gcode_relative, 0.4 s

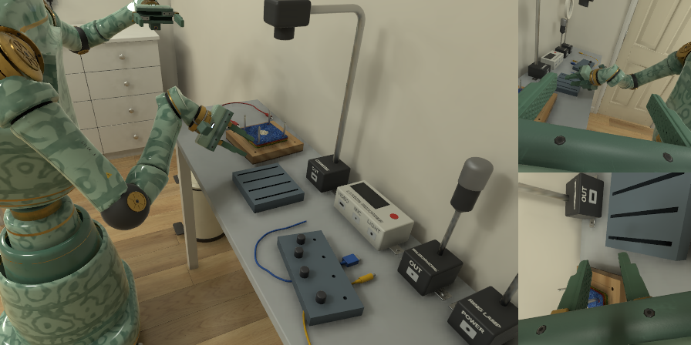R 555 -185 92, 80 -26 -54, -60 -32 -74, 34. L 428 207 328, 7 -100 -7, -100 -7 7, 110. Base. Camera 258 -960 558, 33 76 -55, 92 -38 4

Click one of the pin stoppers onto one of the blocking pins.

T1 G91 G1 X-10.8 Y-94.6 Z2.5 A-6.7 B11.9 C4.9 S33.7
